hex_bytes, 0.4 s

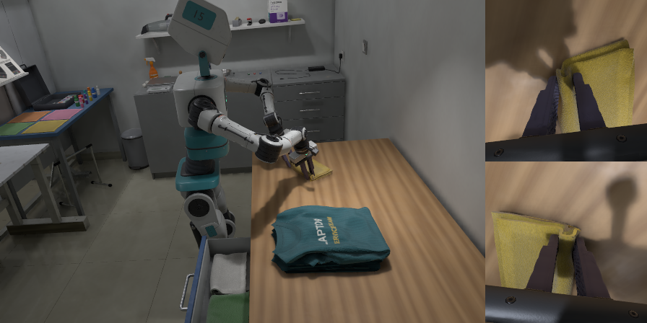R 238 873 1562, 22 94 26, -85 31 -42, 22. L 167 873 1701, 34 94 3, 84 -31 45, 21. Base. Camera 1697, -4 44 90, 100 9 0

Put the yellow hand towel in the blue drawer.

7F87BD80B8C180B7F7EEF8028438117397FF826EEA800800800
